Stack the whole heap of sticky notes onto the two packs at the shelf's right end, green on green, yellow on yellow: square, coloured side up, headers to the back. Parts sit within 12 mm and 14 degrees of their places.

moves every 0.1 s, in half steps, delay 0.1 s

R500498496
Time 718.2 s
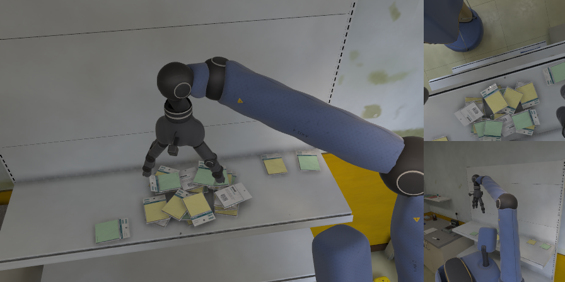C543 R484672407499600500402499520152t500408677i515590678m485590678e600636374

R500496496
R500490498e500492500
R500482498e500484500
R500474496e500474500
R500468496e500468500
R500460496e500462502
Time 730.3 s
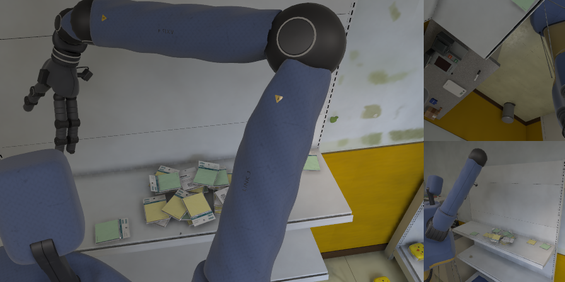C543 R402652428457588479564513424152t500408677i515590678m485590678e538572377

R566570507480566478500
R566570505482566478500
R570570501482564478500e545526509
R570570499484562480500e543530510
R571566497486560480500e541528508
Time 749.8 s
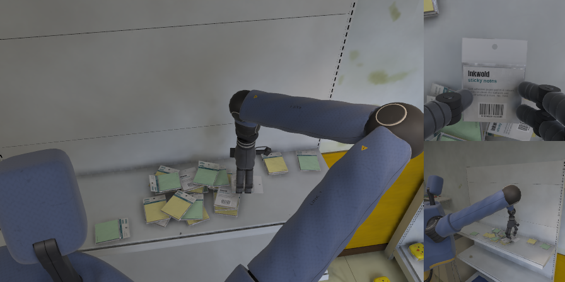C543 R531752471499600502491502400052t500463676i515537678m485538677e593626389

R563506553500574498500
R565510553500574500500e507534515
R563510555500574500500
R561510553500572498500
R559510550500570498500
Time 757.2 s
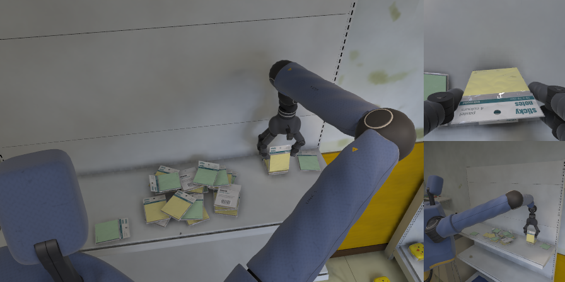C543 R566747500500600499400500499082t500453677i515549678m485566678e592634396

R493516525
R494514523
R494516523
R492522523
R494526523
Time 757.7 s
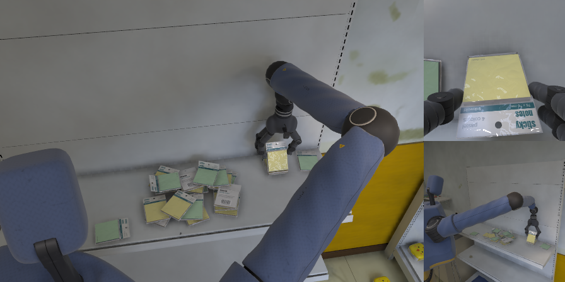C543 R565752507500600499400500499082t500453677i515549678m485566678e587638402

R494526519
R493524513
R493526509
R495524506e493518513
R498522504
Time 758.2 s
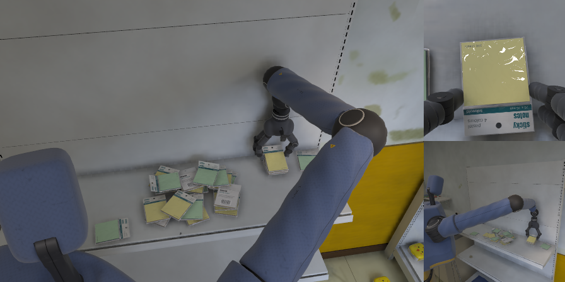C543 R564760512500600499400500499082t500453677i515549678m485566678e585644407

R496518500
R496516500
R496508498
hold
hold
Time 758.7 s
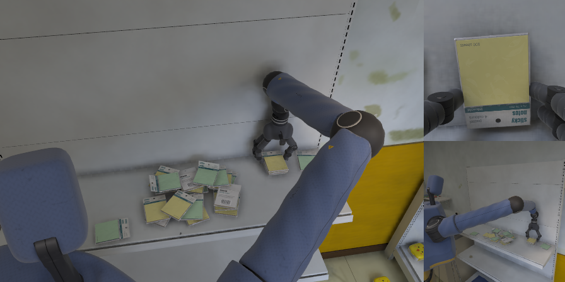C543 R564765513500600499400500499082t500453677i515549678m485566678e584646409

hold
Rt500502500i500497500
Rt500501500i500499500
Rt500499500i500501500m500501500
hold
R498494500t500499500i500501500m500498500
R498488500m500496500
R496480498m500494500
R496472498m500493500
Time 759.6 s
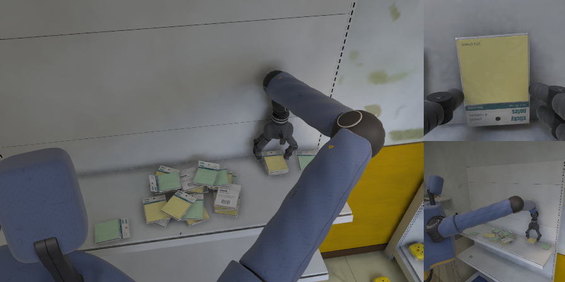C543 R564763513500600500400500499083t500452677i515550678m485564678e584646409

R496464498m500493500
R496458498t500494500i500503500m500494500
R492456495m500495500
R473460487500504500500t500495500
R448468477500506500500
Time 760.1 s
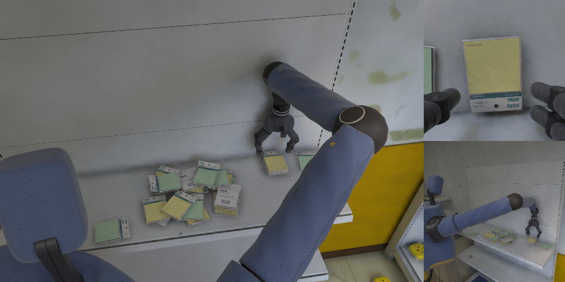C543 R563754512500600500400500500085t500447677i515553678m485555678e584641407

R425476468500508498500e492484499
R410480461500510498500e490486503
R396482455500512500500e480470502
R390488451498512502500e476468504
R387490450498512502500e477480510
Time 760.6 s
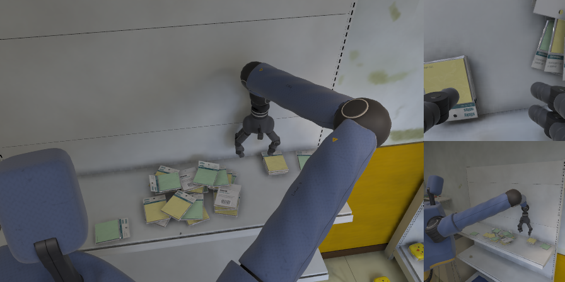C543 R542749503501600501400501509085t500445677i515553678m485554678e583634405

R383494450498512500500
R387496450498512500500
R388498452500512502500
R394498455500510502500e474504521
R404500458498510502500e462484518
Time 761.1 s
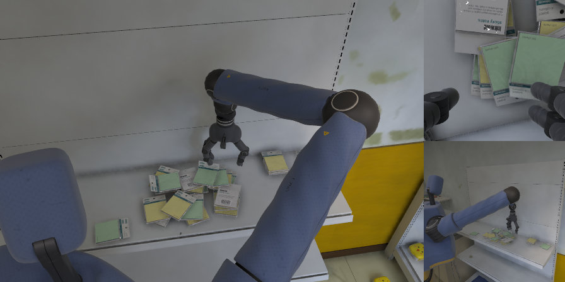C543 R512748491501600501402501520085t500445677i515553678m485554678e577631408

R417498463498508502500e456470516
R435498471498506500500e467480513
R462498482500504500500e485498509
hold
hold
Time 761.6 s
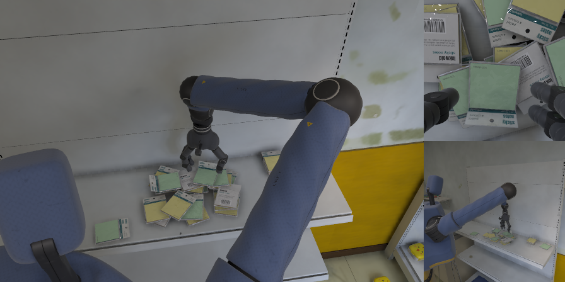C543 R495748484502600500403502526085t500445677i515553678m485554678e568626411

hold
R496508500t500504500i500496500m500496500
R492520501t500511500i500489500m500488500
R492528501498502498500t500501500i500499500m500499500
R496528500t500505499i500496499m500496499
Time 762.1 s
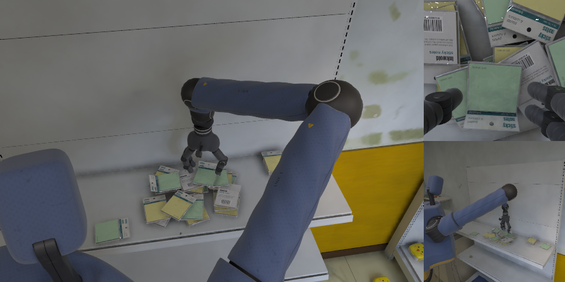C543 R495751484501600500403501526073t500452677i515547678m485547678e568628412

R498524500t500504500i500495500m500495500
R498520498t500505500i500496500m500496500
R498516498i500497500m500497500
R498512498t500503500i500498500m500498500
Rt500507499i500494499m500494499
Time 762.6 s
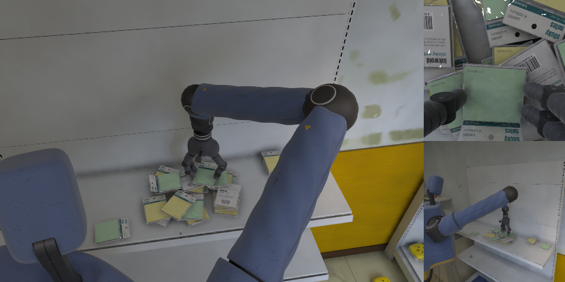C543 R496758484502600499404502527065t500456677i515543678m485544678e568632415

Rt500501500i500499500m500499500
Ri500499500m500499500
Rt500498500
Rt500504500i500496500m500496500
Rt500512500i500488500m500488500
hold
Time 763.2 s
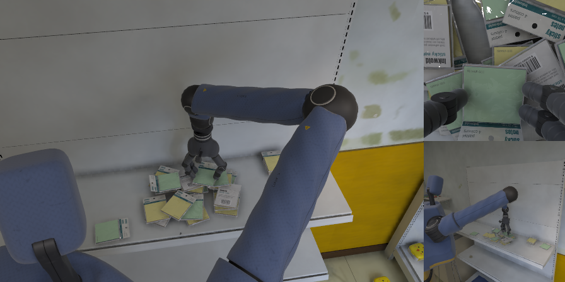C543 R496758484502600499404502527062t500457676i515542678m485541678e568632415

Rt500506500i500493500m500495500
Rt500502499i500499499m500498499
Rt500506497i500496498m500495498
R498502498t500510497i500494498m500492498
Rm500492498
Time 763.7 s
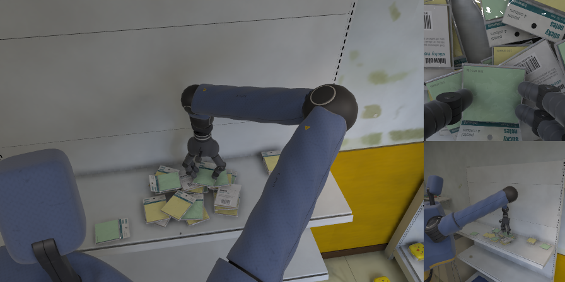C543 R496758484502600499404502527052t500463676i515537678m485537678e568632415

Rt500509498i500493499
hold
R496500498
R496498498
R498494498
R498490498e496492500
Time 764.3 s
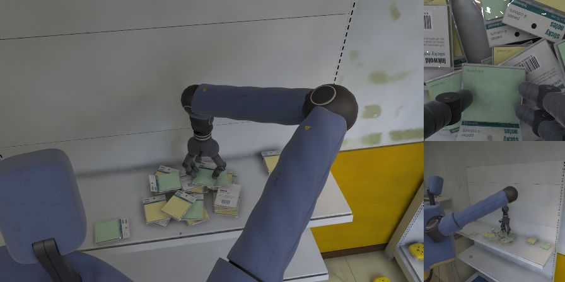C543 R496758484502600499404502527052t500463676i515537678m485537678e568632415

R496484498
R494476497
R500472498
R520470498500498500500
R545474497500496500500
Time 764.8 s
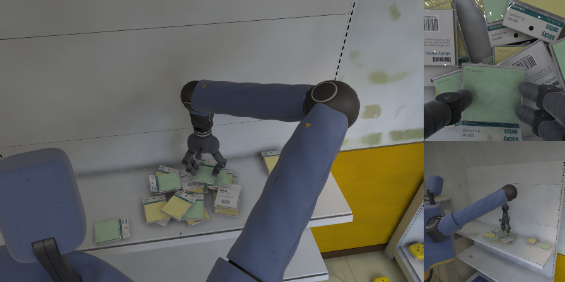C543 R496753484502600499404502526052t500463676i515537678m485537678e567629413

R569478493500494500500
R585482491500492500500e548492459
R597486492500492500500e553492453
R603488493500492500500e555496451
R609490493500492500500e555502451
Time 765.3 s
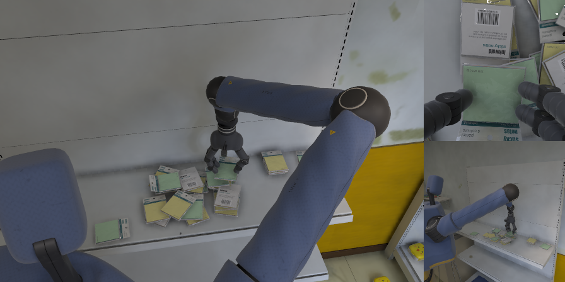C543 R518748483501600500402502520052t500463676i515537678m485537678e579626403

R613494494500492500500e553504451
R617496496500490500500e549506453
R621498498500490498500e545506456
R619500500500490498500e540510462
R616502504500492498500e536512467
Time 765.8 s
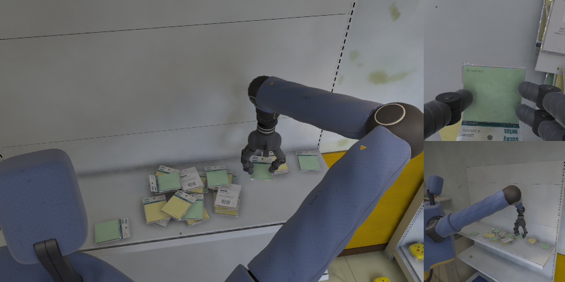C543 R550748481501600500401501511052t500463676i515537678m485537678e593626389

R612506507500492500500e529514475
R607508513500490500500e522516484
R602512523500490498500e512520499
R593514534500492498500e511538513
R575518550502492498500e503552530
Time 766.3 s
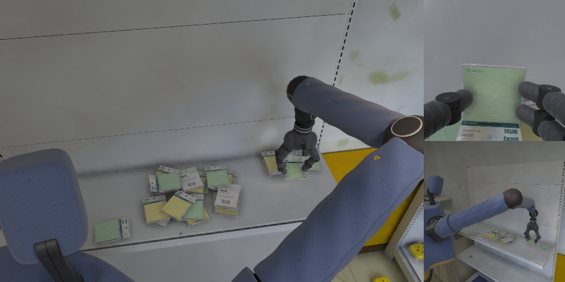C543 R580751485500600499400500503052t500463676i515537678m485537678e600629382

R562524563502492498500
R549528571500492498500
R539528574500492498500
R525526567502494496500
R517524554502494496500
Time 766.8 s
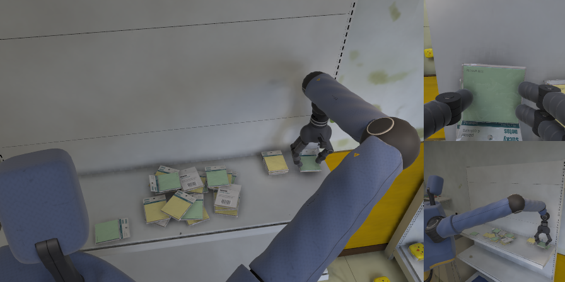C543 R596759503499600499400499496052t500463676i515537678m485537678e596640395

R507518531
R499512510
R496508498
R494504497
hold
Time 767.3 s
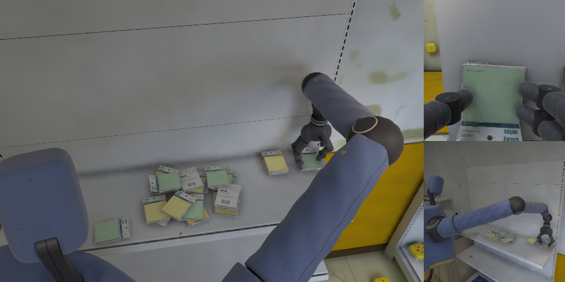C543 R599763508500600500400500493052t500463676i515537678m485537678e592645401

hold
R496502500
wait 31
Ri500494499m500493499
R496498498t500505499i500497500m500497500
R496494498t500498500i500502500m500502500
R494490497t500494500i500505500m500505500
R494482497m500505500
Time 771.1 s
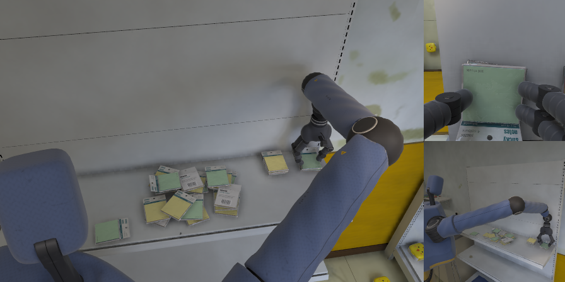C543 R599763508500600500400500493052t500462676i515537678m485537678e591645401

R494474497
R496466498
R492462497500498500500
R473464493500490500500
R449470489500482500500
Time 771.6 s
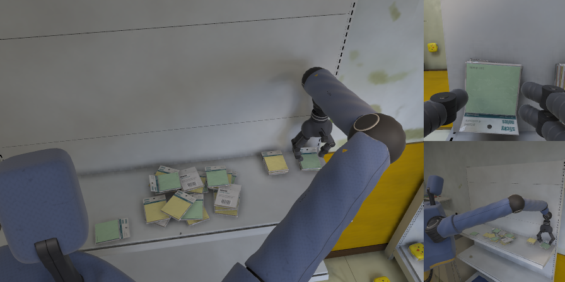C543 R598757508500600500400500493062t500457676i515542678m485542678e591641400

R427478482500474500500
R412482479500468500500
R400486476500464500500
R390490473500460500500
R384492472498458502500
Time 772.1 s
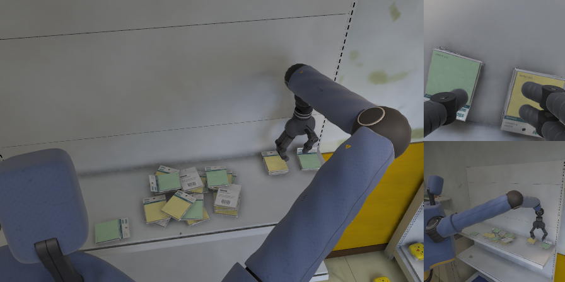C543 R579751504501600501405501468063t500457676i515542678m485542678e590634397

R378494471498458502500e474480513
R374498473500456502500e470480517
R372498471500456500500
R371500469500456500500
R371502469498456502500
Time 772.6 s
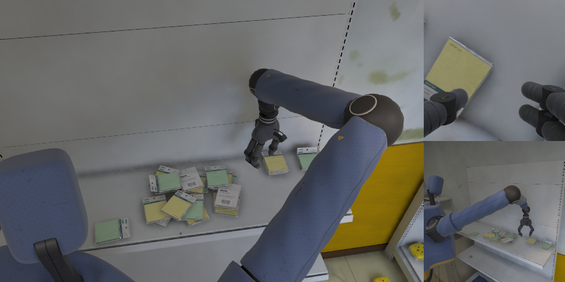C543 R547751497501600501425501434063t500457676i515542678m485542678e584627399

R369504468498454502500e457488530
R368504470500454502500e451486531
R369504468500456502500e448488533
R373502469500456502500
R374502471500456502500
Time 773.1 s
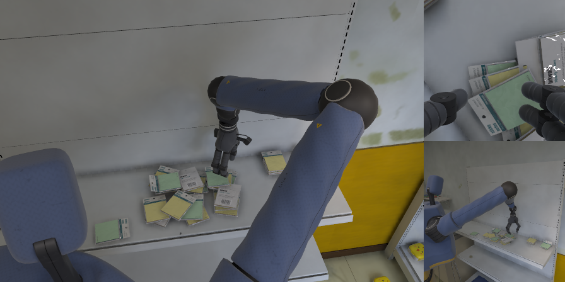C543 R513752490501600501458501409063t500457676i515542678m485542678e571622407

R378504471500458500500
R382504472500458500500e434494533
R388504472500460502500e435492529
R396504475500462502500
R408502478500466502500
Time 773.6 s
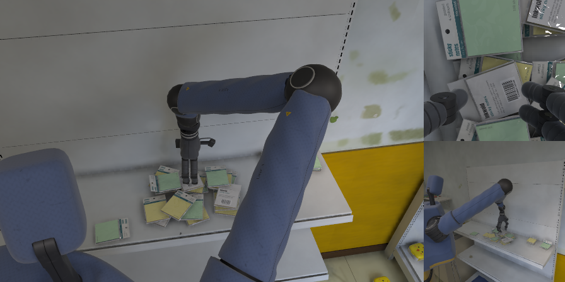C543 R481754483501600501497501400063t500457676i515542678m485542678e554619415

R421504482500470502500
R439504486500476500500
R465508490500486500500
R484514496
R496516498
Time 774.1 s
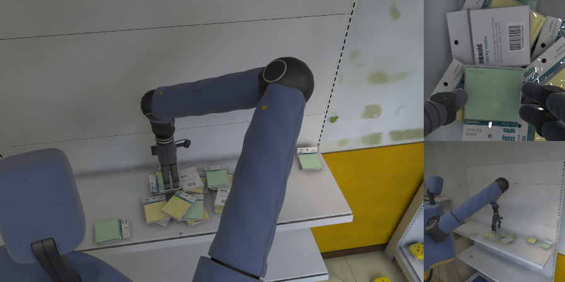C543 R463756479500600501521501402063t500457676i515542678m485542678e542619421

R498512498
R498504498
hold
Rt500500501
R496500500
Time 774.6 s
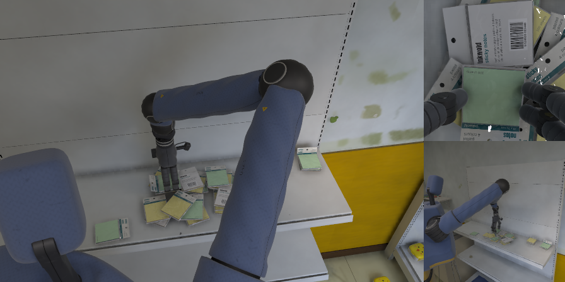C543 R463758479500600501521501402063t500456676i515542678m485542678e543621422

Ri500500501
hold
Rm500500501
Rt500499500
hold
Rt500503500
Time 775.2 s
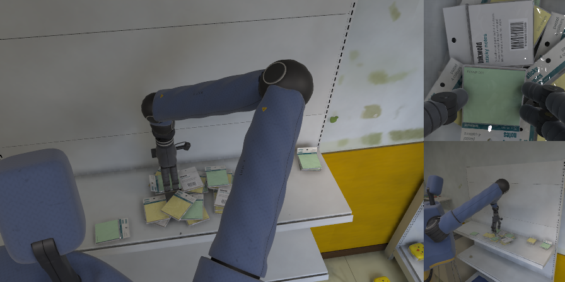C543 R463758479500600501521501402063t500457677i515542678m485542679e543621422

Rt500511500
R498502498t500512500
Rt500501499i500498499m500498499
Rt500500499i500495499m500495499
hold
Rt500503499i500494499m500494499
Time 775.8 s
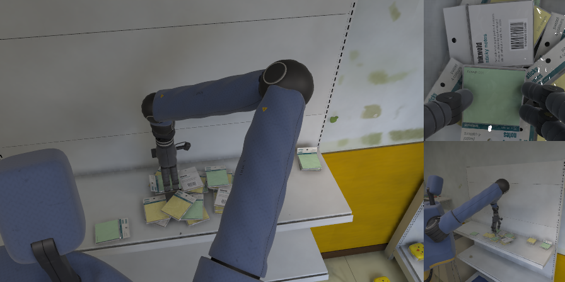C543 R463758479500600501521501402056t500463676i515541678m485542678e543621422

R496502500t500504499
Rt500505499i500494499m500494499
R496500500i500495500
R496498498t500506499i500495500m500495500
R496492498
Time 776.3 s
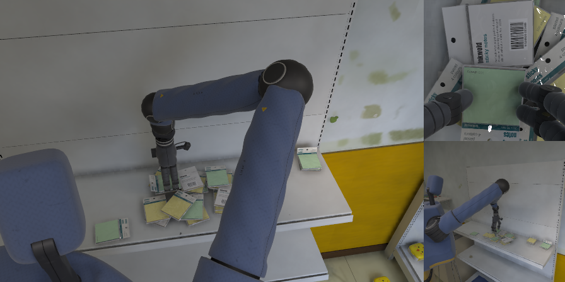C543 R463758479500600501521501402052t500463676i515538677m485538677e542621422

R498488498t500508498i500494499m500494499
R498478498i500493499m500493499e501488494
R498470498t500509498e501482490
R516468498500508500500e516486486
R541474496500516500500e536494480
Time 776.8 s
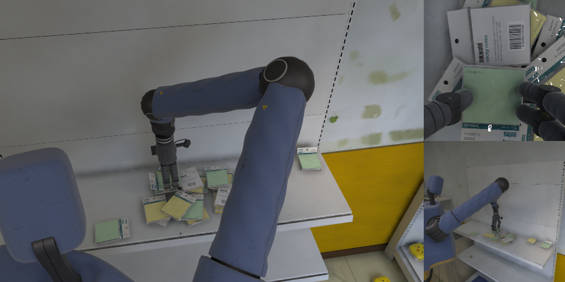C543 R463754479500600501521501402052t500463676i515538678m485538678e543617420

R569476497500524500500e555496473
R587478499500528500500e566500469
R599480498498532500500e574502463
R605484497498536500500e574506461
R613486498500538498500e577506456
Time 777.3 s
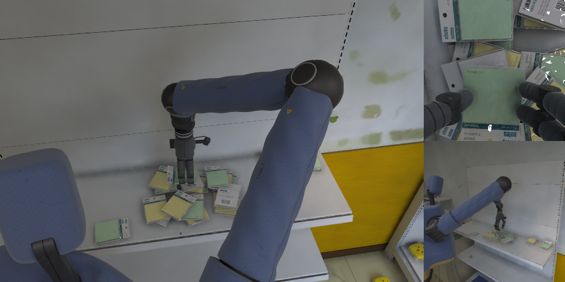C543 R482749479500600501499501400052t500463676i515538678m485538678e558616411

R617488498500538498500e577508454
R621488498498540500500e575510451
R625490499498540500500e571512451
R629492499500540498500e569516451
R631492501500540498500e565518452
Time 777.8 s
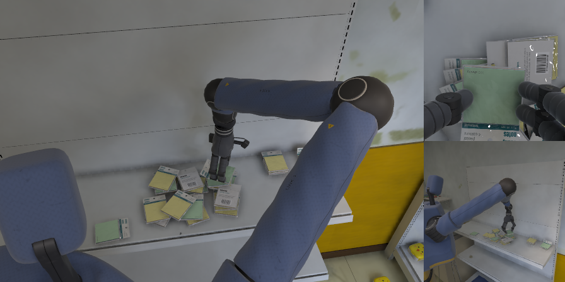C543 R515746478499600500464500407052t500463676i515538678m485538678e579617397

R628492503500542498500e559518454
R626494505500542498500e550520459
R624496507500540498500e544522464
R624496511500540498500e539524470
R619498514500542498500e532524479
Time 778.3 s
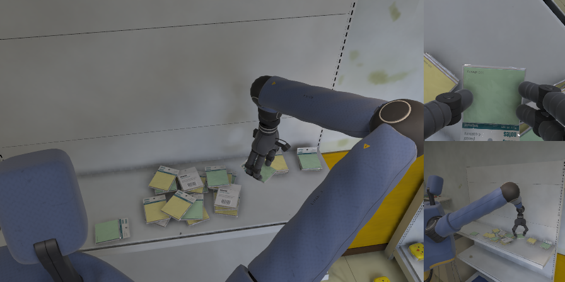C543 R551745479499600500432500427052t500463676i515538678m485538678e594621384

R613502520500540498500e525526489
R604504527500540498500e516528502
R595506536500540498500e507530515
R581508549500538498500
R568512563500536498500
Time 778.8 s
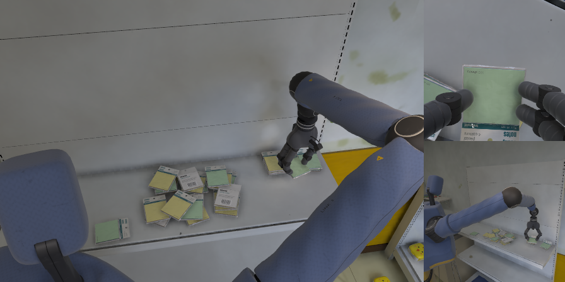C543 R581746485499600500409499458052t500463676i515538678m485538678e601628381

R551518572500534496500
R539522574500532496500
R527526567500528498500
R520530558502524498500e466546561
R508532535502514498500e478538542
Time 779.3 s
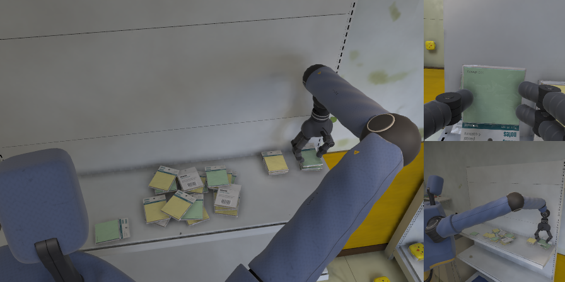C543 R596752503499600499401499487052t500463676i515538678m485538678e594638396

R499530512e490528523
R496522500e499524512
R494514497e499520510
R494508499502500498500
R494508499
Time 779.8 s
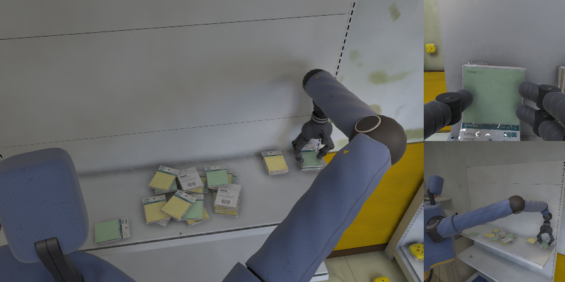C543 R598760507499600500400499494052t500463676i515538678m485538678e592643400

hold
hold
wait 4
R496498498t500507499i500494499m500495499
R496494498t500501500i500499500m500499500
R496490500t500495500i500503500m500503500
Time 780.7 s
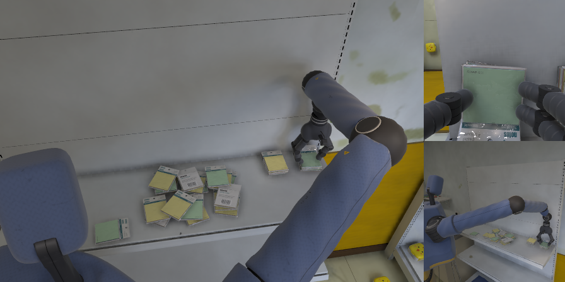C543 R598761508500600500400500494052t500463676i515538678m485538678e592643400

R496480500t500493500i500505500m500505500
R496474498
R496466496
R494462495i500501500m500501500
R475466491
